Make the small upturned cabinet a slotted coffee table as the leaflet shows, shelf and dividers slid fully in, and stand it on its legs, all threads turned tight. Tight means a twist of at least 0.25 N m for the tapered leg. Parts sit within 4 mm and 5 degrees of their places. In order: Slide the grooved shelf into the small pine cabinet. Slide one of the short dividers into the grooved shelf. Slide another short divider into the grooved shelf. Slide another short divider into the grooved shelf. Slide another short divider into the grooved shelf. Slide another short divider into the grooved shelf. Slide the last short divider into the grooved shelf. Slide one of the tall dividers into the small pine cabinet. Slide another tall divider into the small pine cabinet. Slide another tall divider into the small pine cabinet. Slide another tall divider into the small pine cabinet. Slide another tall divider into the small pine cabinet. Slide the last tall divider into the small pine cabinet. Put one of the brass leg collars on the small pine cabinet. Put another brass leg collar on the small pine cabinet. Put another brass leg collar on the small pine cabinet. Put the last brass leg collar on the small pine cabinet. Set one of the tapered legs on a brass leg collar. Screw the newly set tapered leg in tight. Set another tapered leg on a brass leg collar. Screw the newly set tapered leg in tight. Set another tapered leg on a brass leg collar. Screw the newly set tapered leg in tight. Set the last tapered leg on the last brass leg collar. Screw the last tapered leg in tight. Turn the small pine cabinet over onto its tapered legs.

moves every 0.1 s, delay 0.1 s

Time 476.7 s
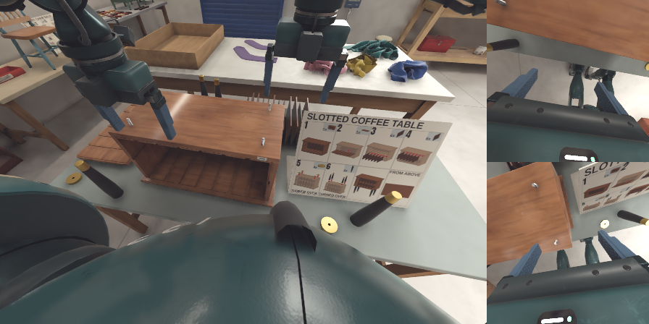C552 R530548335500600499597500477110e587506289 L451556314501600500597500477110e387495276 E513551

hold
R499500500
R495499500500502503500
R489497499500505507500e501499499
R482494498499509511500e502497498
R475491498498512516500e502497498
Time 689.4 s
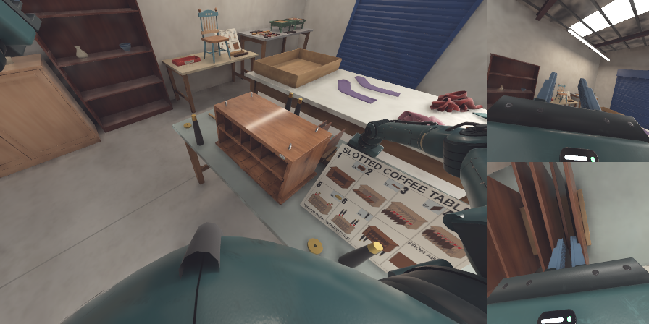C547 R632636383521594528565509424012e609550303 L414492340492454588600499509042e370544243 E489547

R502523497
R502517496499499500500
R502510496498499499500
R501502497498499499500
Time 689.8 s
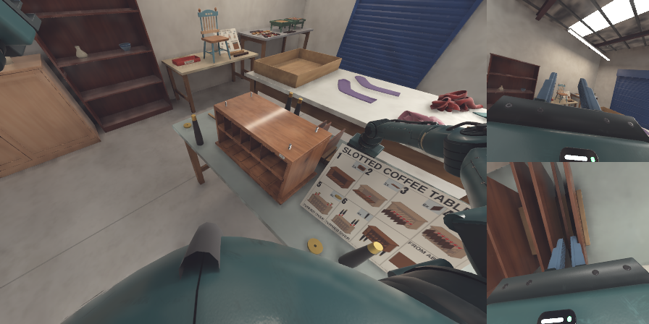C547 R631636382522594526565506424013e608550302 L414492340492454588600500509042e369544243 E489547

R501494498499500498500
R501487499499500498500e502487501
R500485500499500498500e501487501
R499491500
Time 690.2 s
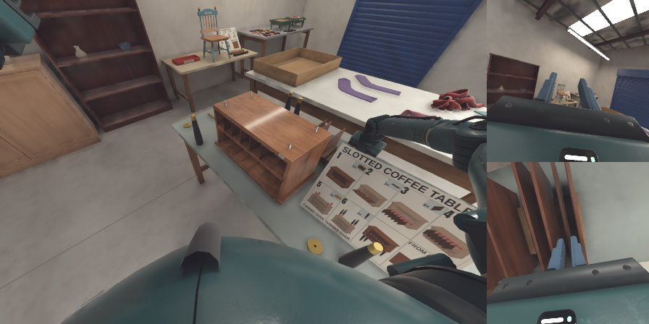C547 R631632381524594524565502424013e609546302 L414492340492454588600500509042e369544242 E489547

R500497500
hold
hold
hold
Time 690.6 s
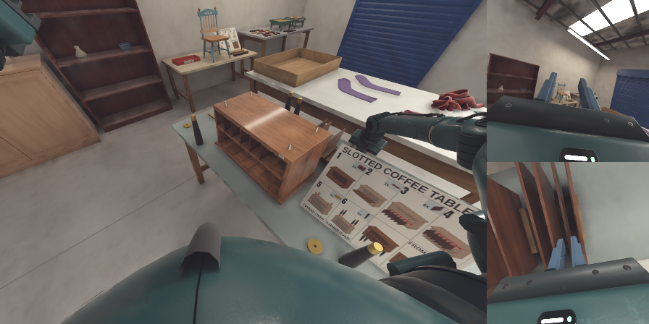C547 R631631381525594524565502424013e609545302 L414492340492454588600500509042e369544242 E489547

hold
hold
R500501500
hold
hold
R500501500
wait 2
R500503501499500499500
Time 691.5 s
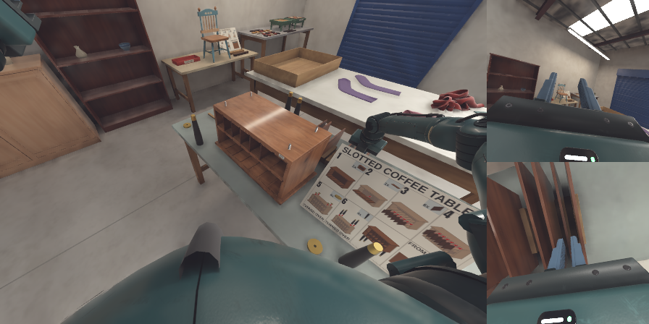C547 R631631381525594524565502424013e609545302 L414492340492454588600500509042e369544242 E489547

R500506502
R499510501
R500512500
R500514500
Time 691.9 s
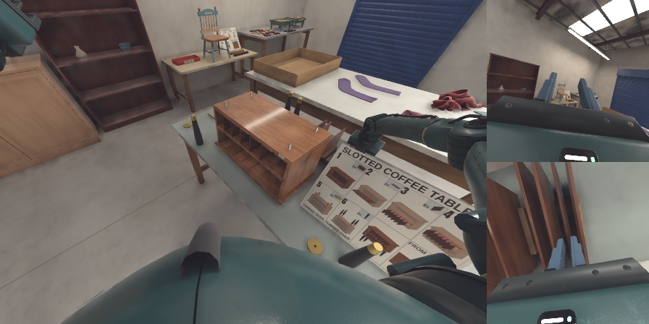C547 R631634381525594523565501424013e607548303 L414492340492454588600500509042e369544242 E489547

R500513500
R500513500
R500512500
R499511500
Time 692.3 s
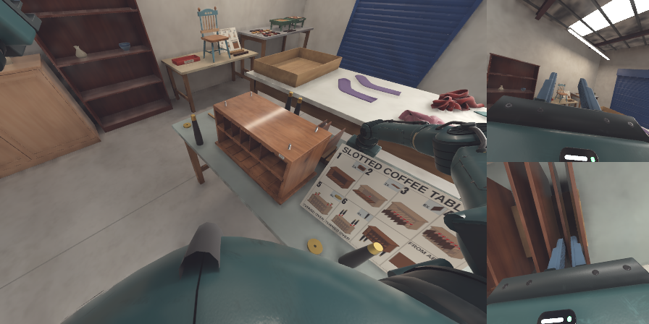C547 R631640382525594523565501424013e604552305 L414492340492454588600500509042e369544242 E489547

R500509500
R500505500
R500502500
hold
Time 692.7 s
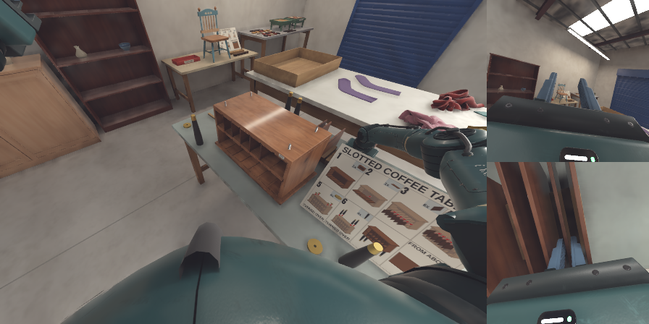C547 R631643381526594523565501424013e603554305 L414492340492454588600500509042e369544242 E489547

R500500500500500500487
R500500500
hold
hold
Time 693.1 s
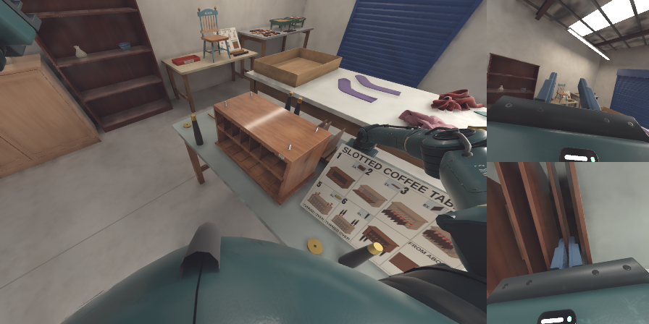C547 R631643381526594523565501424005e603554305 L414492340492454588600500509042e369544242 E489547

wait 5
R500499501
hold
hold
hold
R500490500
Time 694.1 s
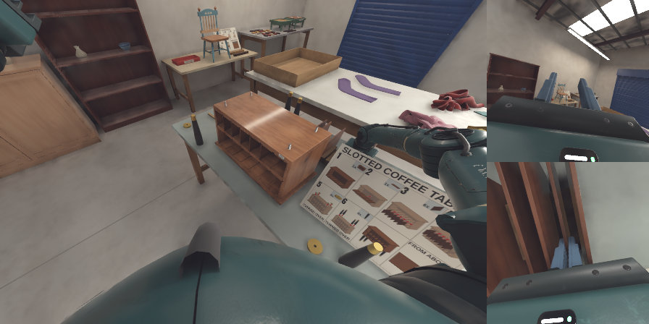C547 R631643382526594522565501424005e602555305 L414492340492454588600500509042e369544242 E489547

R500479500
R500471500
R500467499
R501459499e515473491
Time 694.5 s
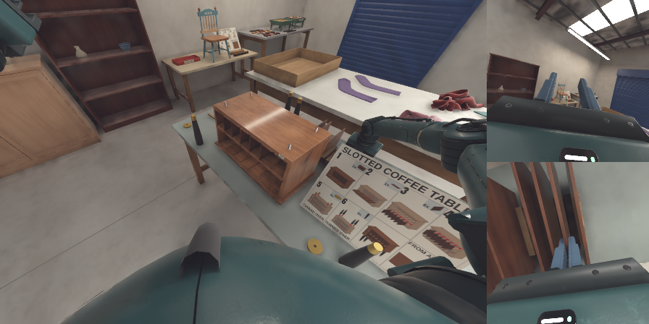C547 R631631382525594523565501424005e608546302 L414492340492454588600500509042e369544242 E489547

R501452500
R500450500
R500453500
R500464500
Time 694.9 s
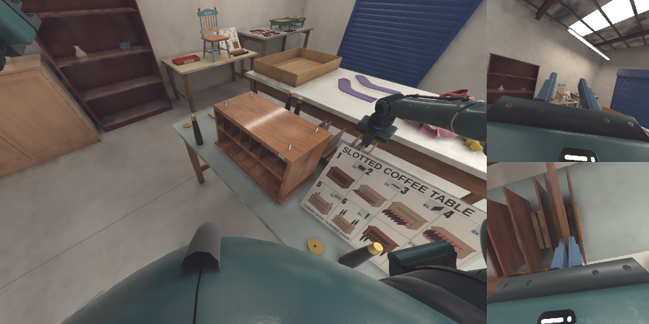C547 R631611382525594523565501424005e614536298 L414492340492454588600500509042e369544242 E489547

R500476500
R500488500
hold
R500499501
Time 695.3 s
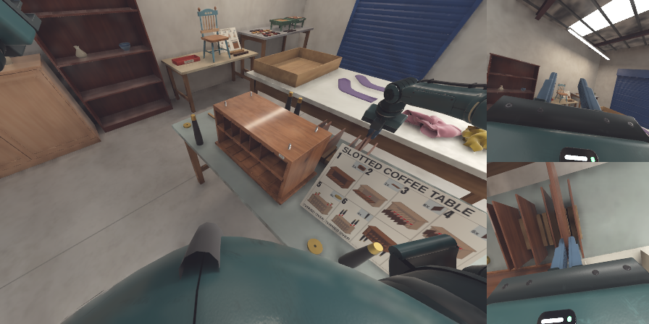C547 R631604381525594523565501424005e615534296 L414492340492454588600500509042e369544242 E489547

hold
R500500500
hold
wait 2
R496489498500500499500
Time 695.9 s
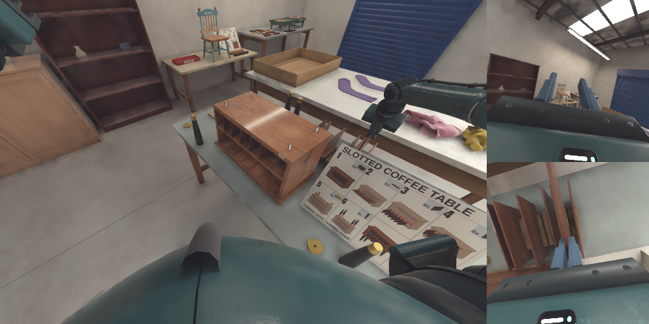C547 R631604382525594523565501424005e615534296 L414492340492454588600500509042e369544242 E489547

R490476496e504486494
R485464494
R481457492
R477455491
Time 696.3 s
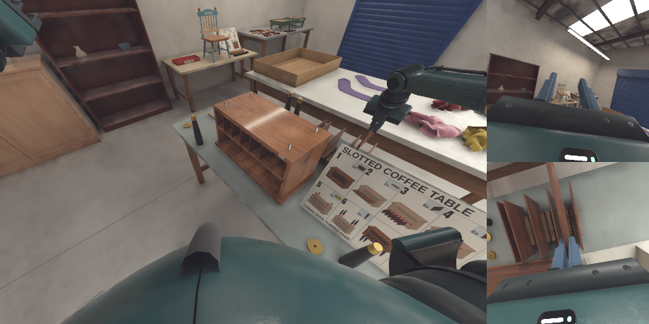C547 R625590379526594523565501424005e617528293 L414492340492454588600500509042e369544242 E489547

R472456489500501500500
R466463486500501499500
R459472484
R454483482500500499500e499490498
